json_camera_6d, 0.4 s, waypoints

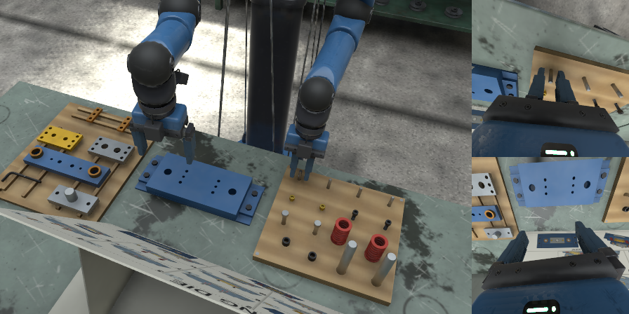R -146 -11 878, -1 66 75, 98 17 -14, 94. L 161 39 1051, -7 79 61, 96 22 -18, 25. Base. Camera 842, 1 -66 -75
{"right": {"position": [-0.146, -0.011, 0.878], "rotation": [0.221, -0.734, 0.642, 0.975, 0.173, -0.139], "gripper": 0.094}, "left": {"position": [0.161, 0.039, 1.051], "rotation": [0.278, -0.574, 0.770, 0.958, 0.222, -0.180], "gripper": 0.025}, "base": [0.000, 0.000, 0.000]}

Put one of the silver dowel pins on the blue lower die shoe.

{"right": {"position": [-0.146, -0.011, 0.878], "rotation": [0.221, -0.734, 0.642, 0.975, 0.173, -0.139], "gripper": 0.094}, "left": {"position": [0.161, 0.039, 1.051], "rotation": [0.278, -0.574, 0.770, 0.958, 0.222, -0.181], "gripper": 0.000}, "base": [0.000, 0.000, 0.000]}
